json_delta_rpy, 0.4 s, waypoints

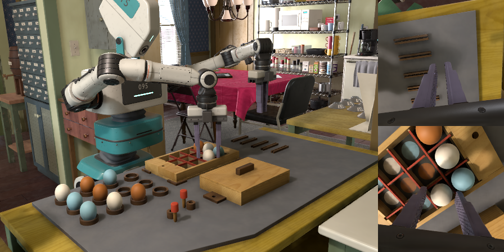R 507 -29 59, 0 0 -100, 77 64 1, 56. L 471 360 138, 0 0 -100, 9 100 0, 16. Base. Camera 1308 -964 494, -66 70 -26, 73 68 -3

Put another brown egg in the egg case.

{"right": {"position": {"x": 0.7, "y": -2.3, "z": 17.0}}}
